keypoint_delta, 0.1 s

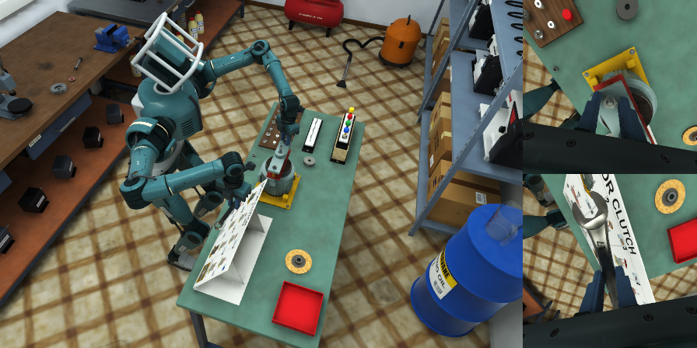R -52 1049 762, 0 100 0, 88 0 -48, 17. L 156 1150 1193, -1 100 1, 53 1 -85, 26. Base. Camera 2150, 3 76 65, 100 -4 0

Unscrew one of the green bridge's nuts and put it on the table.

R500499500515501491485501508 L500500501478500491522500505 B500500500
